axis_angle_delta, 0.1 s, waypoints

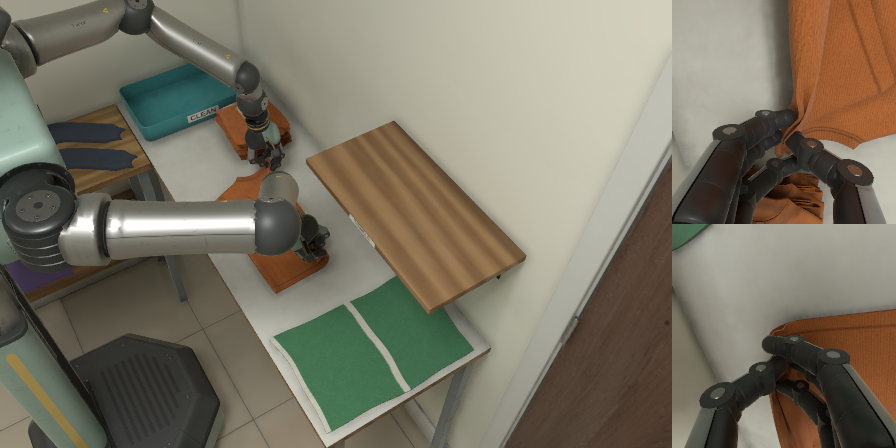R 594 -170 824, 41 0 -91, -91 11 -41, 0, tips 0 -6 143, 23 -9 140, 0 11 149, -23 -4 144. L 634 152 820, 12 0 -99, -99 10 -12, 1, tips 0 11 144, 23 1 145, 0 -9 149, -23 13 140. Base. Camera 120 -1015 2130, 33 53 -78, 85 -52 1

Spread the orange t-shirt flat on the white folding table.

right position: 2.3 -0.1 -1.8; rotation: 0.04 -1.00 -0.07 3.0; thumb: 0.0 1.9 -1.2; index: 0.0 0.1 0.1; middle: 0.0 -2.2 -1.0; ring: 0.0 -0.7 -0.5
left position: 2.2 0.2 -1.9; rotation: 0.17 -0.98 0.10 0.8; gripper: 0.0; thumb: 0.0 -2.3 -1.3; index: 0.0 0.9 -0.5; middle: 0.0 2.0 -0.9; ring: 0.0 0.0 0.0
base: 0.1 0.0 0.0
